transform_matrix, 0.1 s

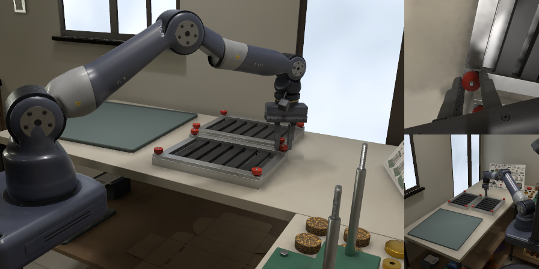R 588 -377 48, -1 0 -100, -49 87 0, 24. Base. Camera -517 -710 445, 84 45 -31, 48 -88 1
matrix: -0.874 -0.487 -0.012 0.588 -0.487 0.874 -0.002 -0.377 0.012 0.004 -1.000 0.048; gripper: 0.024
base: 0.000 0.000 0.000

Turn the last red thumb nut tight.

matrix: -0.878 -0.479 -0.014 0.588 -0.479 0.878 -0.001 -0.377 0.013 0.005 -1.000 0.048; gripper: 0.038
